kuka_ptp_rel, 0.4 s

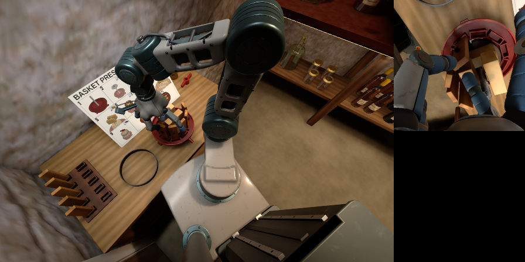R joints 32 -80 -13 132 -1 64 99, 355 80 192, -4 -4 -100, 63 -78 0, 18, tips 0 -18 158, 101 0 154, 0 19 158, -98 0 155. Torso joints 585. Base. Camera -5 129 739, 40 -25 -88, -52 -85 0

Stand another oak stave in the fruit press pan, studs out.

PTP_REL {A1 -0.33, A2 -0.17, A3 0.05, A4 -0.35, A5 0.01, A6 0.07, A7 -1.01}
GRIP(17.9)
SET_index({index_x -5.8, index_y 0.0, index_z 1.5})
SET_ring({ring_x 6.5, ring_y 0.0, ring_z 2.2})
